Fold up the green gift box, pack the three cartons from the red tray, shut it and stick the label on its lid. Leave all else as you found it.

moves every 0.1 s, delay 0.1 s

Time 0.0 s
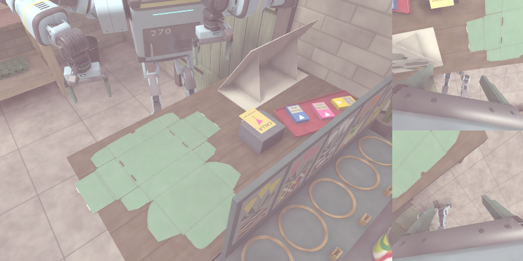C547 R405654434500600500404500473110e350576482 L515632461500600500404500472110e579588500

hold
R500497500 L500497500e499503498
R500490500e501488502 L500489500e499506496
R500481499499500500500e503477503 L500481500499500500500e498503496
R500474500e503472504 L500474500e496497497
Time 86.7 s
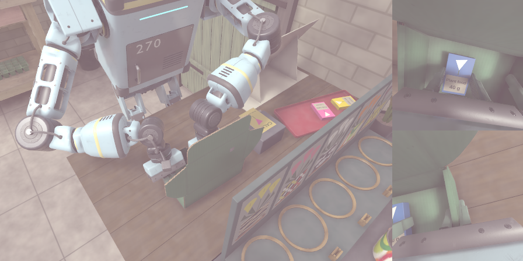C547 R483683353527588462418500443009e391635373 L510680376507599490418500443055e551594436

L501507500
L500503500
L500501500
hold
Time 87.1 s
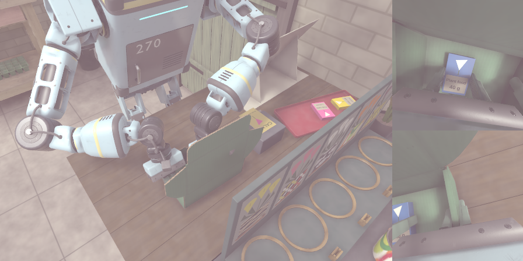C547 R483683353527588462418500443009e391635373 L510683376507599490418500443055e551596436

hold
L500500500500500500513
hold
hold
hold
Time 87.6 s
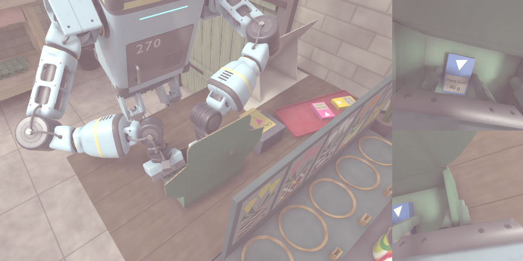C547 R483683353527588462418500443009e391635373 L510683376507599490418500443068e551597436

L499489502
L497468504e506476501
L499452507
L503448510
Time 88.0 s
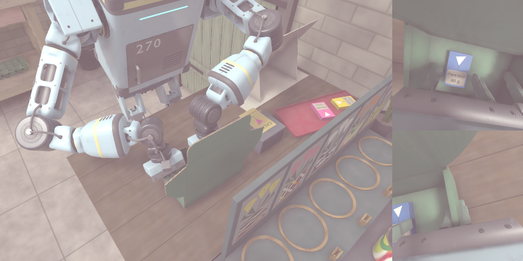C547 R483683353527588462418500443009e391635373 L510674377507599490418500443068e552592436

L515459515
L530475521501501500500
L542489525501503500500
L546496527501505500500
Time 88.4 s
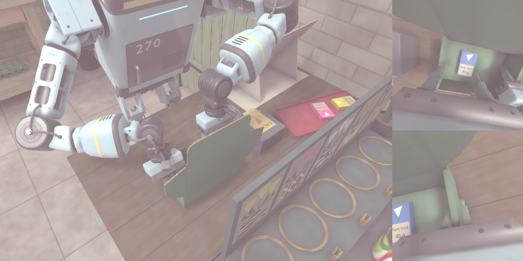C547 R483683353527588462418500443009e391635373 L516660383507599490417500444068e562580442

L547499526500505500500
L547500526500505500500e532494537
L547500527501505500500e529494538
L546499526501505500500e526496539
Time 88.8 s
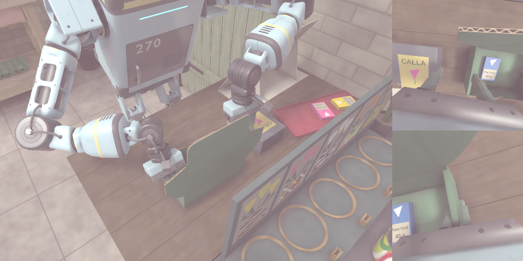C547 R483683353527588462418500443009e391635373 L536659394506599489413500450068e577578457

L546500526500505500500e523499539
L547499526500505500500
L547500527500505500500
L547499526500505500500
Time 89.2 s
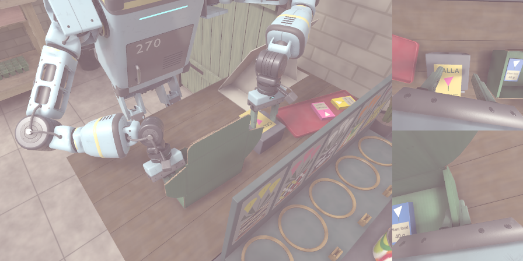C547 R483683353527588462418500443009e391635373 L559658407505599489409500458068e588577474

L547500526501505500500
L547500526501504499500e509500536
L546501527500504499500e507500536
L544504529500505500500
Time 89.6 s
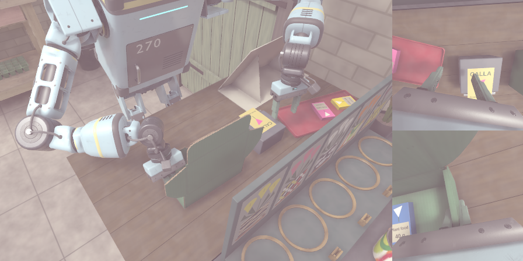C547 R483683353527588462418500443009e391635373 L579658418504599489407500464068e594578492

L540511532500505500500
L533519536500505500500
L528523538500505499500
L526526539500505499500
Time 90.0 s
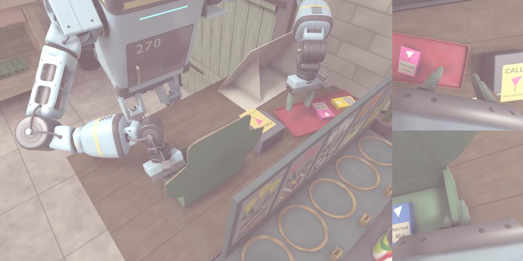C547 R483683353527588462418500443009e391635373 L595664432503599488404500471068e596581508

L519521530500504500500
L509510515
L502502503
hold
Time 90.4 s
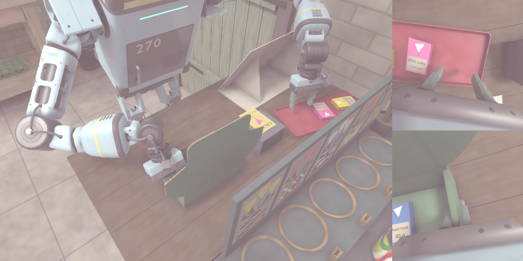C547 R483683353527588461418500443009e391635373 L602671442503599488403500476068e596585518

hold
L510500503501492500500e500496499
L519499506501485500500
L523499506501482499500
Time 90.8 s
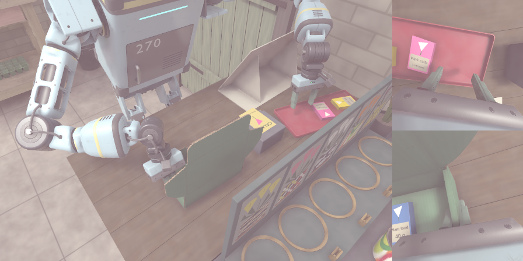C547 R483683353527588462418500443009e391635373 L605671443504599489405500468068e596584518

L523500507501481499500
L524500507501481500500
L524500507501481500500
L523500507500481499500
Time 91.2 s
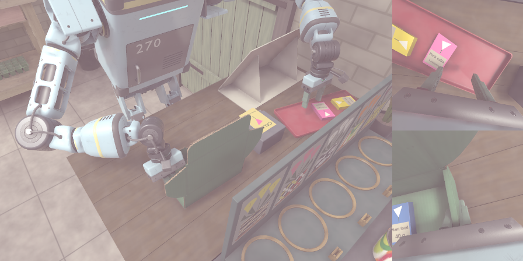C547 R483683353527588462418500443009e391635373 L615671445507599492418501443068e596584518

L523500507500482498500
L523500507500482499500
L523500507500481499500
L523500507500481498500
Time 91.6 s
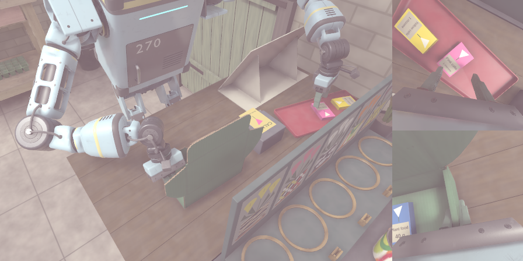C547 R483683353527588462418500443009e391635373 L625671448510599494436502423068e596585518

L523500507500482498500e501498493
L523500507500482498500
L523499506500482498500
L523500507499482498500
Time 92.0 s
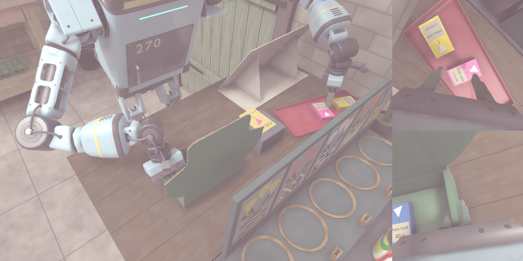C547 R483683353527588462418500443009e391635373 L635671451514599498460503408068e596585516

L523500507499482498500
L523500507499481498500
L523500507499481498500
L523500508499482497500
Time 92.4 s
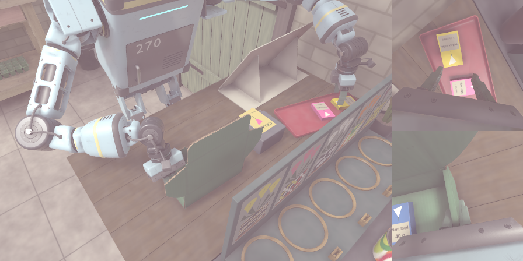C547 R483683353527588462418500443009e391635373 L645671454516599501487503401068e597586513

L523500507499482497500
L523500506498482497500
L521500507498483497500
L514499504499490498500
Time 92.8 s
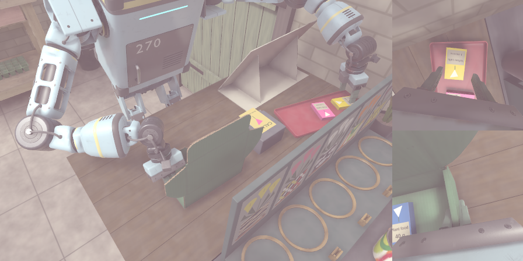C547 R483683353527588462418500443009e391635373 L654671457519598503514501401068e597588509

hold
L500500500
L499500500500500500500
L500502501500499500500
L500514502500498500500
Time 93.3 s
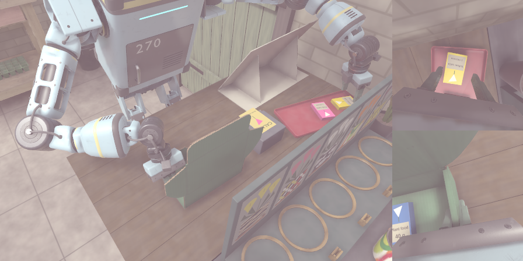C547 R483683353527588462418500443009e391635373 L657671457520598504520500402068e597588507

L500525504500497500500
L500526503
L501520501500499500500
L500513500
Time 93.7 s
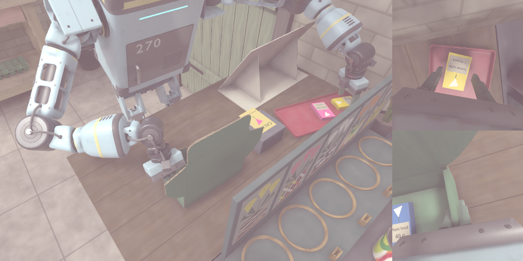C547 R483683353527588462418500443009e391635373 L657679459520598505523500403068e596592505

L500508500
hold
hold
hold
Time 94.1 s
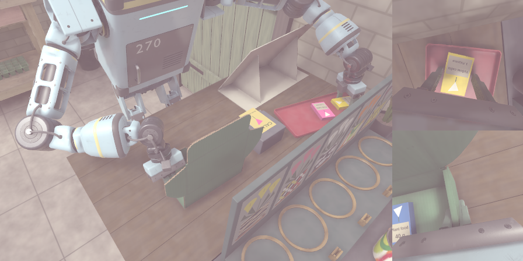C547 R483683353527588462418500443009e391635373 L657683459520598505523500403068e596595503

L500500500500500500484
hold
hold
hold
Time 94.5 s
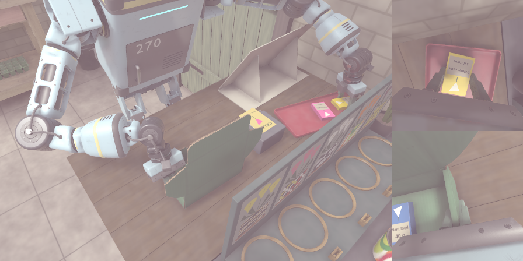C547 R483683353527588462418500443009e391635373 L657683459520598505523500403055e596595503

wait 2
L495480497e501483508
L487461493500501500500
L474462486500505500500
L463476481500510501500
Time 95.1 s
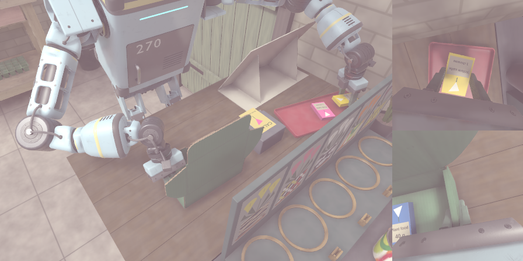C547 R483683353526588462418500443009e391635373 L656677458520598505523500403055e597589507

L457485477500513502500
L455487475500514502500
L454489475500514502500
L455488474500514501500e500491495
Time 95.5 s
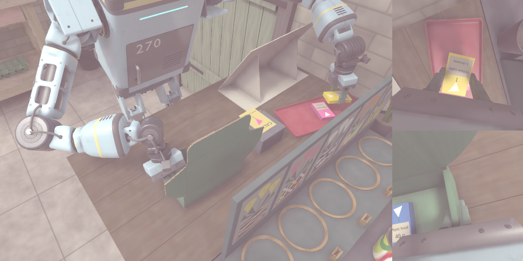C547 R483683353526588462418500443009e391635373 L637667448519598501505500400055e597583512

L455489475500513501500e500490491
L454489475500513501500
L454489475500514501500
L455488475500514501500
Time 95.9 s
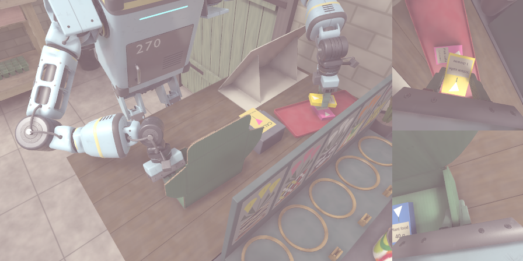C547 R483683353526589462418500443009e391635373 L617662438518598498485501401055e596579510

L455488475500514501500
L455489475500514501500e498491479
L455491474500513501500e497490475
L454494474500513501500e496493472
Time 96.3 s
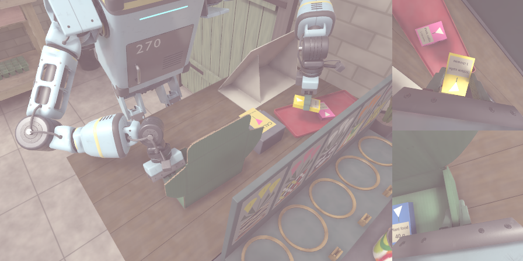C547 R483683353526588462418500443009e391635373 L600657429517598494467500405055e596576503

L454498474499514500500e495496471
L455500474499514500500e493497468
L455501473500514500500e491498464
L455502473500514500500e490498465
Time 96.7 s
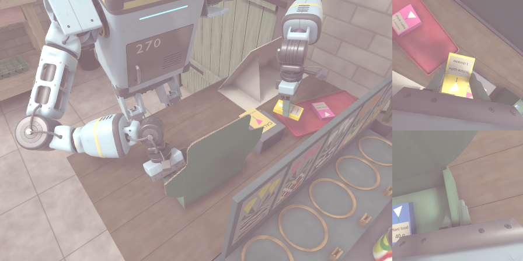C547 R483683353527588461418500443009e391635373 L581655418515598491449500414055e593574490

L455503473499513500500
L455501473499513500500
L455501473499514499500
L455502473499514499500
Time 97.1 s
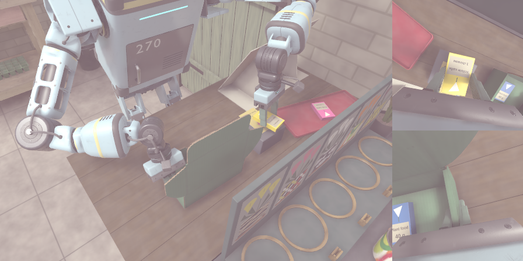C547 R483683353527588462418500443009e391635373 L559656405513598487431500428055e588574474

L455501473499512499500e477501462
L455502473499510499500e474499463
L454501473499506500500
L454501473
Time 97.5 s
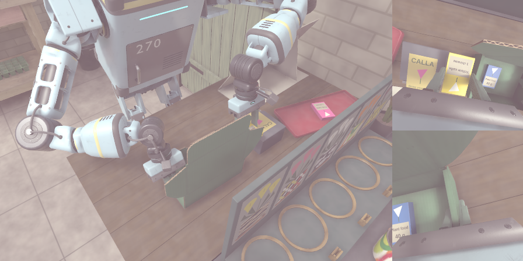C547 R483683353526588462418500443009e391635373 L539657394512598484419500441055e578575458

L455502473
L456504473
L460512475
L467524479
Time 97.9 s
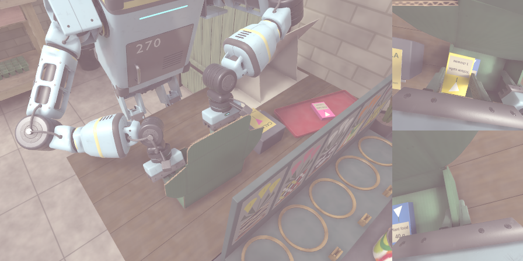C547 R483683353526589462418500443009e391635373 L519658382512598483418500443055e563578444

L481537486
L494545494
L501536499
L502521500
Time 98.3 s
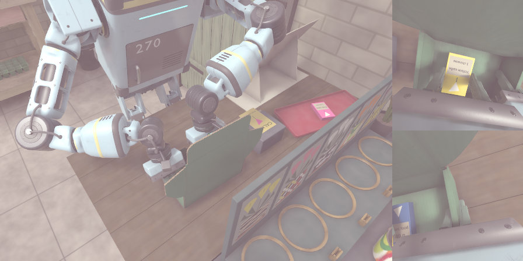C547 R483683353526589462418500443009e391635373 L510672376512598484418500443055e553588436

L500511500
L500508500
L501504500
hold
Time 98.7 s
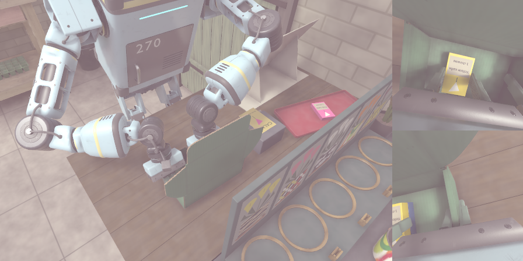C547 R483683353526588462418500443009e391635373 L510679376512598483418500443055e552593436

hold
L500500500
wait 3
L500500500500500500513
hold
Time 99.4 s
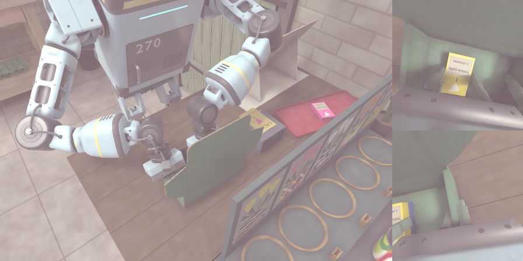C547 R483683353526589462418500443009e391635373 L510679376512598483418500443055e552593436

hold
hold
L499492501
L497473504
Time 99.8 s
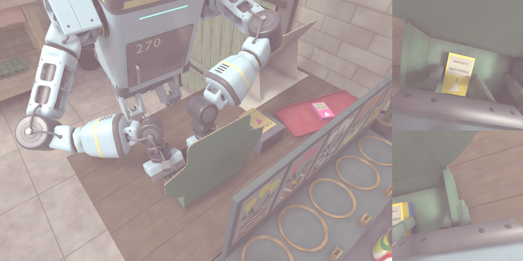C547 R483683353526588462418500443009e391635373 L510679376512598483418500443068e552593436

L500458508
L508455514
L520464519
L533480522500499500500
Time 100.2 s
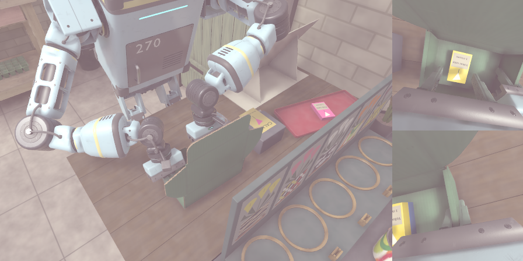C547 R483683353527588462418500443009e391635373 L511664380512598483418500443068e557583439

L542493525501496500500
L546499526501491501500
L546500525501488501534
L545500525501486501500e527493532
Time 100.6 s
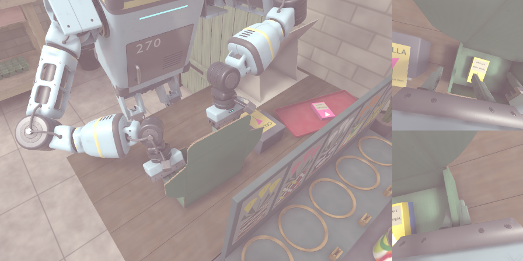C547 R483683353526589462418500443009e391635373 L528659390512598484422499438068e571578450

L545499525501486501500
L545499526501486501500
L545500526501486500500
L546500525501487500500
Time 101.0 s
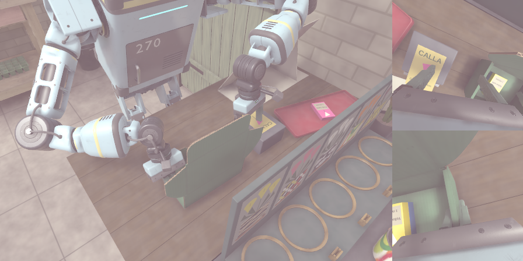C547 R483683353527588462418500443009e391635373 L547658400513598487436499423102e582576464

L546500525501487500500
L545500526501486500500
L545499525501486500500e512497534
L545499525500486500500e510497533
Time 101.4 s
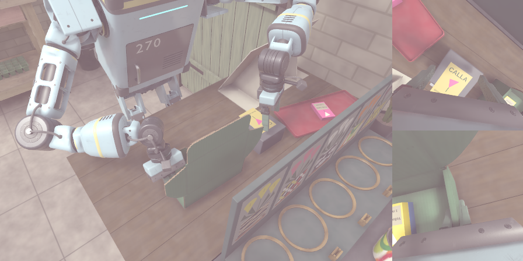C547 R483683353526588462418500443009e391635373 L567658411515598491453500412102e590577480

L545500525500486500500
L546502526501487499500
L546504525501487499500
L544509526500486499500
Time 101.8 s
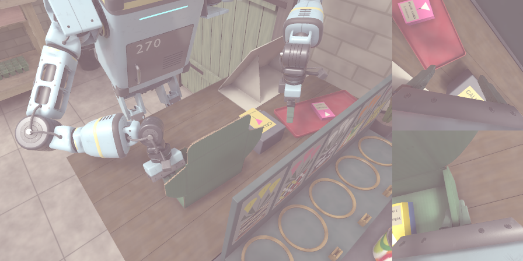C547 R483683353527588462418500443009e391635373 L586658421517598495472500404102e595577494

L543512526500486499500e503506523
L543513525500487499500e502506519
L543513525500487499500e501506516
L543514526500486499500
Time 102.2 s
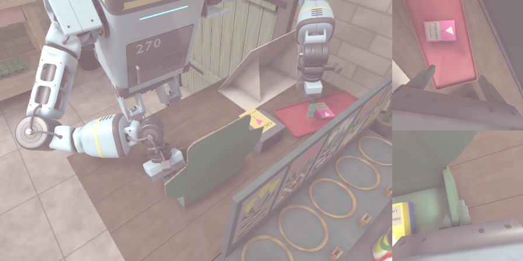C547 R483683353526589462418500443009e391635373 L605663432518598499492500400102e596580504

L543514525500486498500
L543515526500487498500
L537512521500489498500
L520506511500494499500
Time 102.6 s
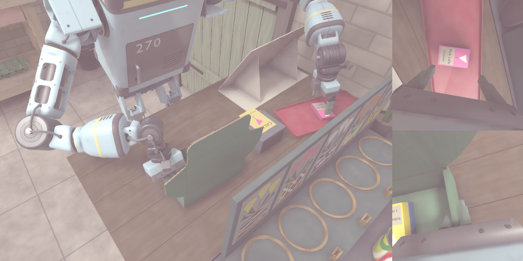C547 R483683353526589462418500443009e391635373 L624669443520598503512501401102e597583509

L505501503
hold
hold
L501514501
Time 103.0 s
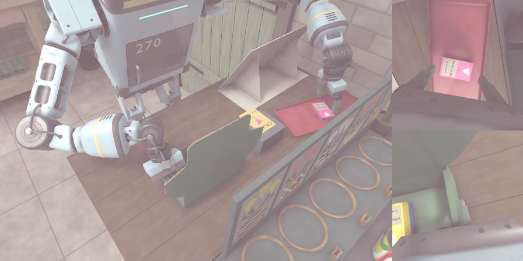C547 R483683353527588462418500443009e391635373 L629671446520598504517500402102e597585510

L503526501
L502527501
L501519500e500505493
L500513501
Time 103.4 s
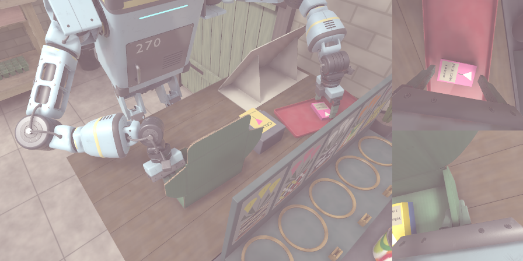C547 R483683353526589462418500443009e391635373 L630679446520598504517501402102e596588508

L499508500
hold
L500501500
hold
